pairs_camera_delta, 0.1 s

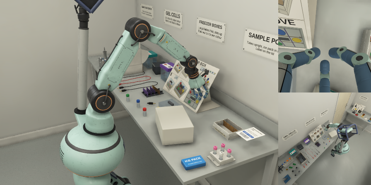R 366 22 1504, 40 76 51, 5 54 -84, 18, tips 0 -17 147, 14 9 147, -14 9 147. Base. Camera 813, -4 -90 -43

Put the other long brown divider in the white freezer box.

position x=-22 y=-13 z=+29 rotation rx=-2.1 ry=-7.6 rz=-4.7 grip=-1 thumb thumb_x=+0 thumb_y=+0 thumb_z=+0 index index_x=-1 index_y=+0 index_z=-1 middle middle_x=+0 middle_y=+0 middle_z=+0 | base forward=+0 left=+0 turn_left=+0.0
